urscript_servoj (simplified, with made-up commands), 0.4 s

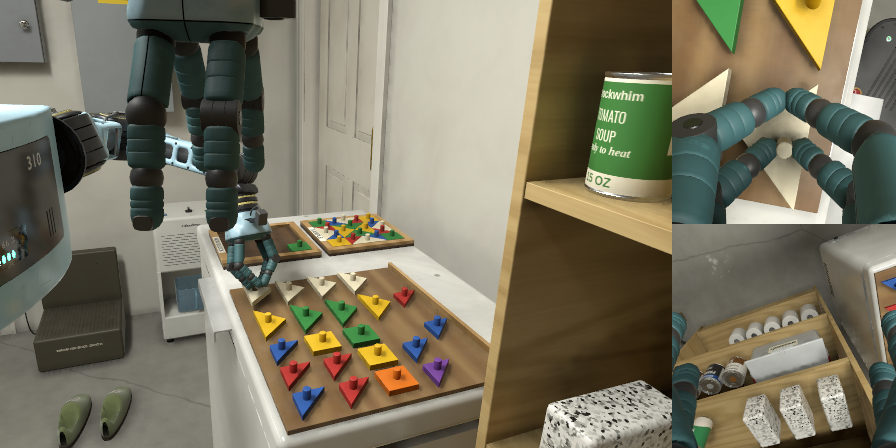R joints -17 137 46 90 137 -105 -57, 406 -267 398, 0 0 -100, 0 100 0, 112, tips 19 -66 131, 19 66 131, -19 66 131, -19 -66 131. L joints 110 105 -122 132 -88 63 -125, 359 304 54, 21 -37 -90, -86 -50 0, 0, tips 19 7 131, 19 -6 131, -19 -12 132, -19 12 131. Torso joints 682. Base. Camera 474 -575 473, 4 95 -32, 100 -3 2
right: servoj([-0.2987, 2.3936, 0.8014, 1.5681, 2.3832, -1.8378, -0.9944])
right: rq_move(0)
right: set_thumb([0.019, -0.066, 0.131])
right: set_index([0.019, 0.066, 0.131])
right: set_middle([-0.019, 0.066, 0.131])
right: set_ring([-0.019, -0.066, 0.131])
left: servoj([1.9235, 1.8244, -2.1269, 2.2975, -1.5315, 1.0985, -2.1792])
left: rq_move(255)
left: set_thumb([0.019, 0.007, 0.131])
left: set_index([0.019, -0.006, 0.131])
left: set_middle([-0.019, -0.012, 0.132])
left: set_ring([-0.019, 0.012, 0.131])
set_torso([0.682])
set_base([0.000, 0.000, 0.0000])

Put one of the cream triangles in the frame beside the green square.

left: servoj([1.9408, 1.8339, -2.0667, 2.3131, -1.4910, 1.1618, -2.1648])
left: set_thumb([0.019, 0.006, 0.130])
left: set_index([0.019, -0.002, 0.129])
left: set_middle([-0.019, -0.004, 0.129])
left: set_ring([-0.019, 0.005, 0.129])
set_base([0.000, 0.000, 0.0001])
